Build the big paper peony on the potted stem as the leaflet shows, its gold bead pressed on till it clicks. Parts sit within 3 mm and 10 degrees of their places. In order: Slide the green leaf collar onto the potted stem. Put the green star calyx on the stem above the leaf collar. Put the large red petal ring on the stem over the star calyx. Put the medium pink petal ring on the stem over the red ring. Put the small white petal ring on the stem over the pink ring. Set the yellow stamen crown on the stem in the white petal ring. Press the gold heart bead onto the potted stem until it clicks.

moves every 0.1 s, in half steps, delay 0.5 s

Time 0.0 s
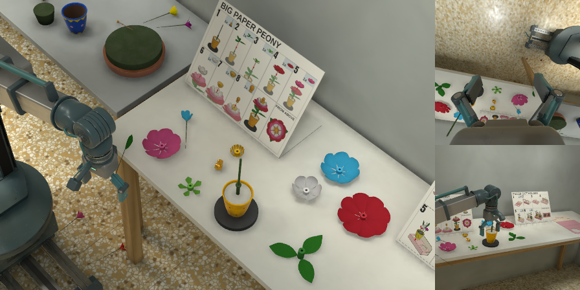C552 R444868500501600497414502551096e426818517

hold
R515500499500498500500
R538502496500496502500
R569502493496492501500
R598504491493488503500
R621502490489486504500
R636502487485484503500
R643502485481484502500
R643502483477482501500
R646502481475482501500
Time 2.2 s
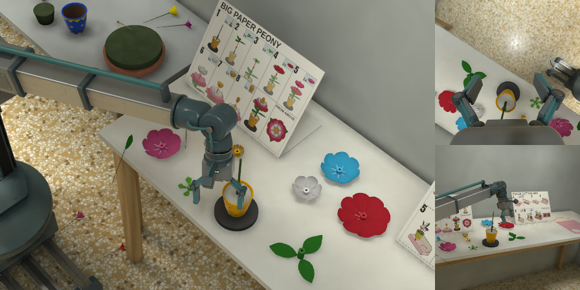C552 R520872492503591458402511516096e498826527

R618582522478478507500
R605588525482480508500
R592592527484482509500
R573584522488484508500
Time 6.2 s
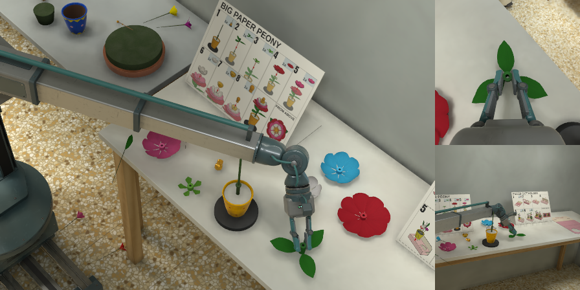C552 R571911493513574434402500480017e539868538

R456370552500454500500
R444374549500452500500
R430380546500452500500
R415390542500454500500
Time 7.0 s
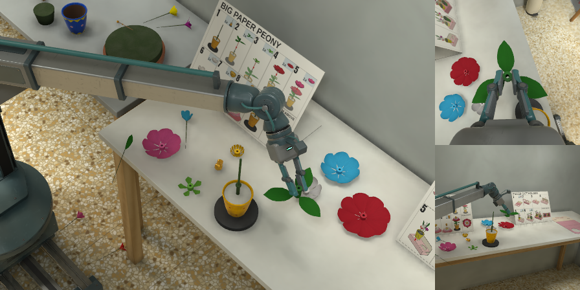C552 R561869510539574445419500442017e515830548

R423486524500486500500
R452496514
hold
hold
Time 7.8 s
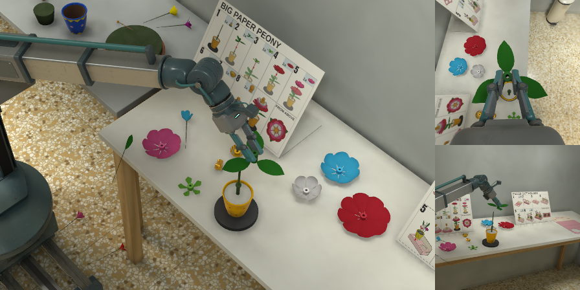C552 R534854520553574458438500421017e481818551

R465514529
R462520531
R472526523
R483526513
R493524505
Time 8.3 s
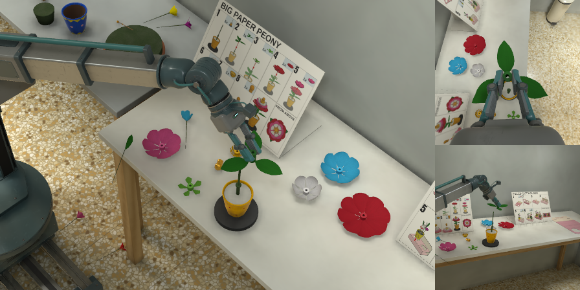C552 R532854521553574458438500422017e479818552

R498522502
R498522500
R498526500
R500536500
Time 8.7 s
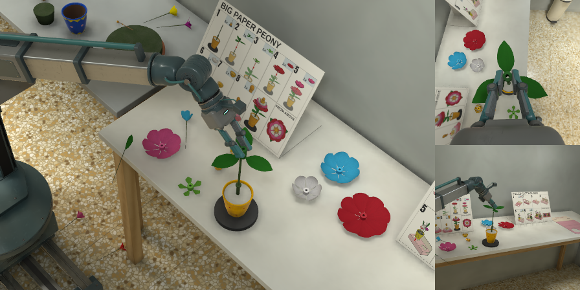C552 R527858525553574458438500421017e474821556

R500548500
R500564500
R500578500
R500584500
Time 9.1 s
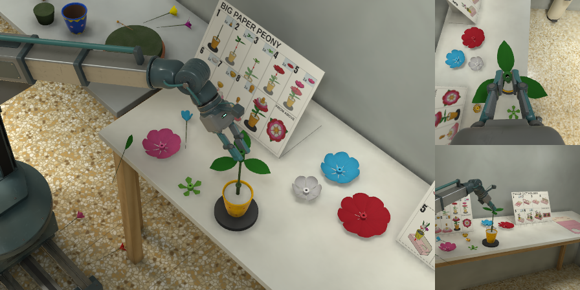C552 R527861525553574458438500422017e473824557

R500584500
R500574500
R500564500
R500548500
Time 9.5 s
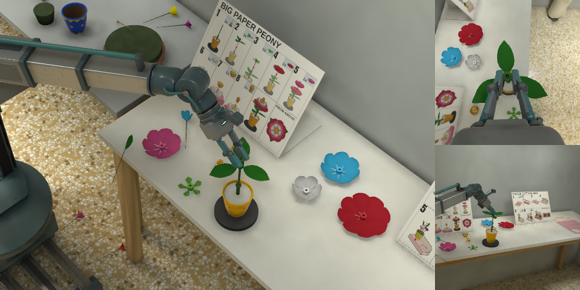C552 R527871525553574458438500422017e473833557

R500536500
R500520500
hold
hold
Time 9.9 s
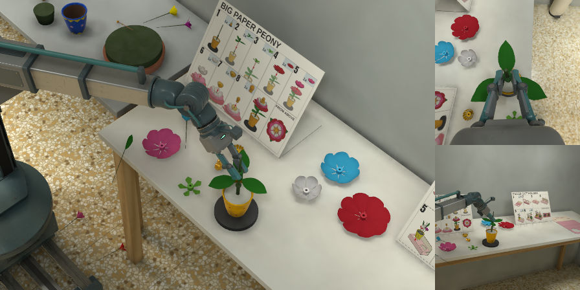C552 R527883525553574458438500422017e473844557

hold
hold
R500500500500500500510
R500500500500500500507
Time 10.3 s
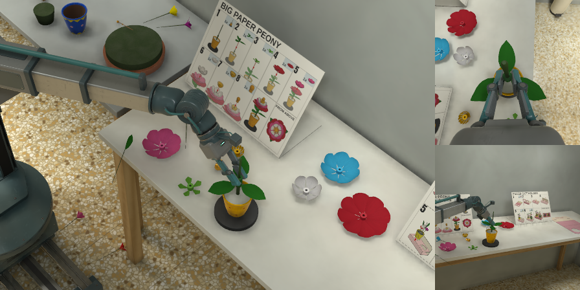C552 R527888525553574458438500422017e473847557

hold
hold
hold
hold
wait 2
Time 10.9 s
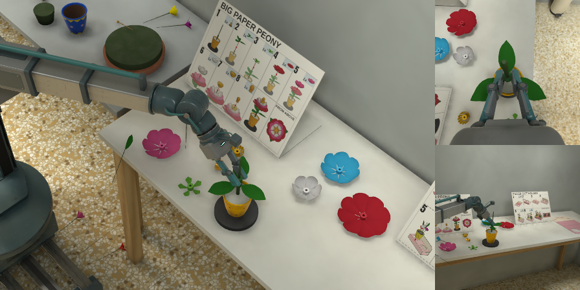C552 R527888525553574458438500422022e473848557

R490480508
R480460516
R468438526
R460432530
R447448537500498502500
R433474544500496502500
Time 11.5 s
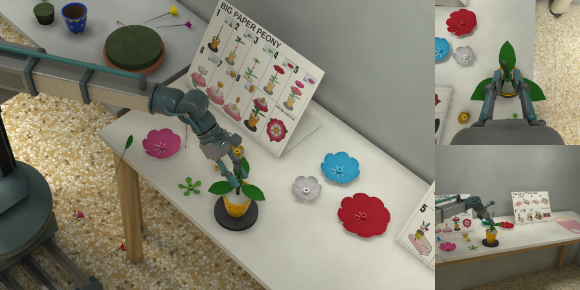C552 R527888525553574458438500422024e473847557

R414504555502494502500
R398528561503492503500
R391548566503490505500
R390564563503490505500
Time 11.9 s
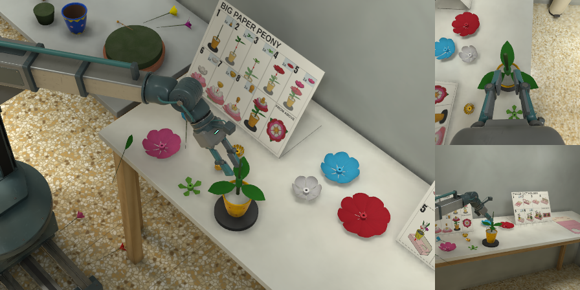C552 R521878530553574458438500421024e467839561

R404586554505490505500
R419604543505490505500
R442618530505490505500
R463620520503492505500
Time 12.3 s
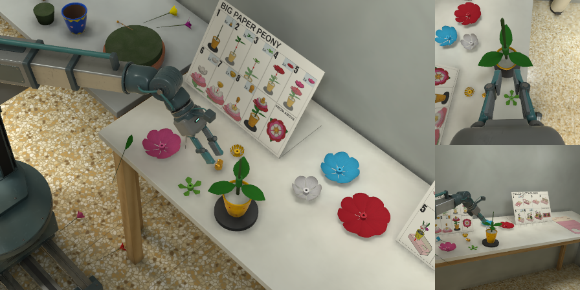C552 R506880539553575461441500419024e451841568

R479604512
R488582506
R495550503
R498524502
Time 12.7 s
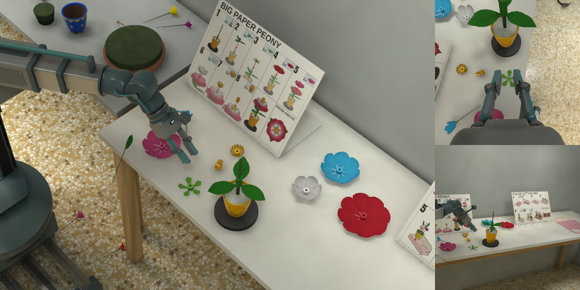C552 R491896547554577466446500416024e437853573

hold
hold
hold
R512506492
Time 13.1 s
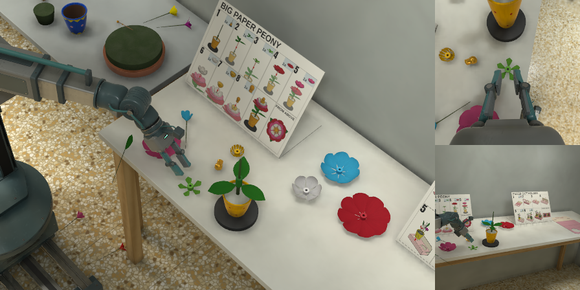C552 R489910548553578468448500415024e434865574

R524516483
R534528477
R536538477
R526542483
R516544491
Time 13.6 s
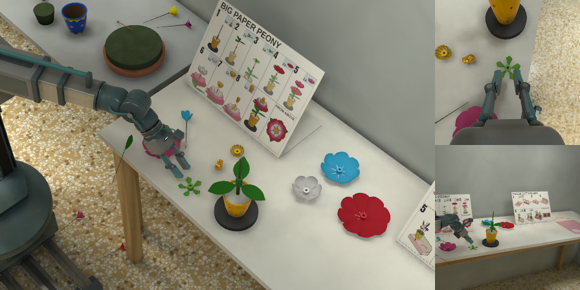C552 R489912548553578468448500415024e435865574

R507538495
R502530498
R500518500
hold
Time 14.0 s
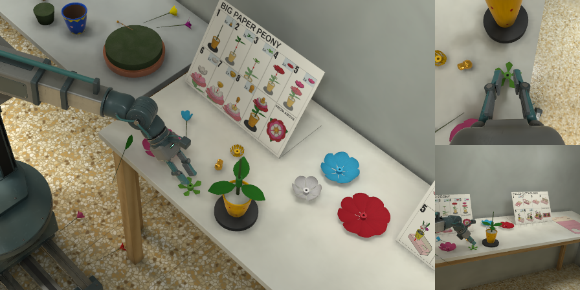C552 R494917545553578468448500415024e440870570

hold
hold
R500500500500500502489
hold
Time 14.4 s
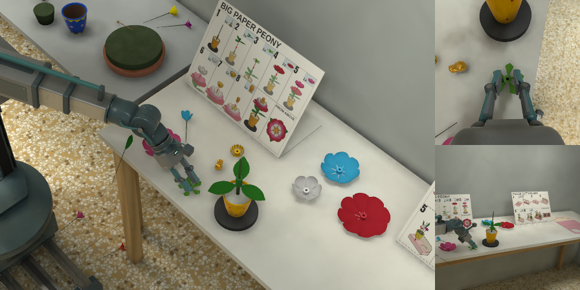C552 R495922544553578468448500415024e441874570

hold
hold
hold
hold
R500480500
